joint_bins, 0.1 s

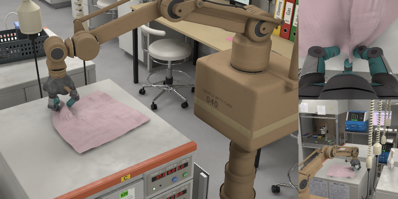R joints 14 72 108 -4 89 10, 776 -197 1182, 0 -7 -100, 92 -40 3, 31, tips 0 -32 115, 21 12 113, -20 11 113. Torso joints 398. Camera 1254 1091 1957, -48 -72 -49, -83 56 0

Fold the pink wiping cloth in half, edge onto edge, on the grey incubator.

128 128 128 128 128 128 86 128 127 129 131 130 129 124 130 130 128
